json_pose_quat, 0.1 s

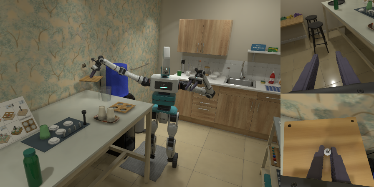R 303 -826 1300, -7 -56 -83, -99 12 0, 16. L 538 291 1340, 83 -38 -41, -42 -91 0, 42. Base. Camera 2339 326 1920, -91 -25 -34, -27 96 2
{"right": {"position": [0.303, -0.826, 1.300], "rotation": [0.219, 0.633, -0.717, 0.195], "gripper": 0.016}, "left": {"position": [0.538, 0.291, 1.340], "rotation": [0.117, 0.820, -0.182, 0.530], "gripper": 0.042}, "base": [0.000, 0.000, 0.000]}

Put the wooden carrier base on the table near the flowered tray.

{"right": {"position": [0.335, -0.808, 1.330], "rotation": [0.202, 0.702, -0.647, 0.219], "gripper": 0.000}, "left": {"position": [0.539, 0.292, 1.340]}}
